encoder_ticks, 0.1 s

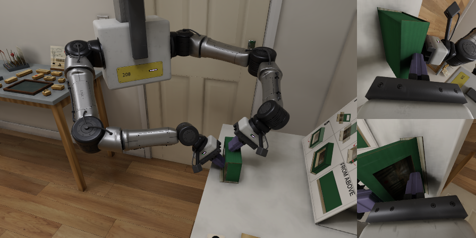R joints 62 10 -85 87 -138 44 -61, 543 154 828, 40 63 -67, -36 -56 -75, 0. L joints 85 39 -97 77 129 -77 -3, 562 180 908, -33 -55 -77, -40 -65 64, 0. Torso joints 360. Base. Camera 1088 -251 1427, -78 34 -53, 40 91 -1
2758,2157,1076,3041,476,2547,1356,0,3011,2493,940,2921,3520,1172,2019,0,360,0,0,2048

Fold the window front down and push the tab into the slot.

2756,2166,1077,3055,471,2548,1360,0,3021,2493,923,2932,3531,1182,2021,0,359,0,0,2048
